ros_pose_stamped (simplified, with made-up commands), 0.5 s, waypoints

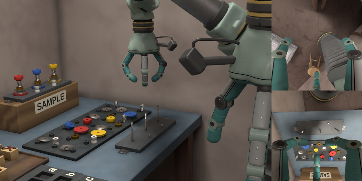R 128 -572 155, 0 1 -100, 100 -9 0, 49, tips 0 -33 134, 28 16 134, -28 16 134. L 444 86 258, 0 0 -100, 0 -100 0, 142, tips 0 82 147, 71 -41 147, -71 -41 147. Base. Camera 826 362 468, -56 -78 -28, -81 59 -2
right_pose: {position: {x: 0.1280, y: -0.5724, z: 0.1545}, orientation: {x: -0.739, y: -0.674, z: -0.001, w: 0.003}}
right_gripper: {position: 0.0492}
right_thumb: {thumb_x: 0.0000, thumb_y: -0.0329, thumb_z: 0.1341}
right_index: {index_x: 0.0281, index_y: 0.0162, index_z: 0.1336}
right_middle: {middle_x: -0.0282, middle_y: 0.0161, middle_z: 0.1336}
left_pose: {position: {x: 0.4442, y: 0.0864, z: 0.2584}, orientation: {x: 1.000, y: 0.001, z: -0.001, w: 0.000}}
left_gripper: {position: 0.1421}
left_thumb: {thumb_x: 0.0000, thumb_y: 0.0820, thumb_z: 0.1466}
left_index: {index_x: 0.0711, index_y: -0.0410, index_z: 0.1465}
left_middle: {middle_x: -0.0711, middle_y: -0.0410, middle_z: 0.1465}
base: {forward: 0.0000, left: 0.0000, turn_left: 0.000}

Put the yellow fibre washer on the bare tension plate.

right_pose: {position: {x: 0.2516, y: -0.6087, z: 0.0910}, orientation: {x: -0.512, y: -0.859, z: 0.001, w: -0.002}}
right_gripper: {position: 0.0496}
right_thumb: {thumb_x: 0.0000, thumb_y: -0.0330, thumb_z: 0.1347}
right_index: {index_x: 0.0287, index_y: 0.0166, index_z: 0.1338}
right_middle: {middle_x: -0.0287, middle_y: 0.0166, middle_z: 0.1338}
left_pose: {position: {x: 0.4444, y: 0.0863, z: 0.2584}, orientation: {x: 1.000, y: 0.001, z: -0.001, w: 0.001}}
base: {forward: 0.0001, left: 0.0001, turn_left: 0.000}
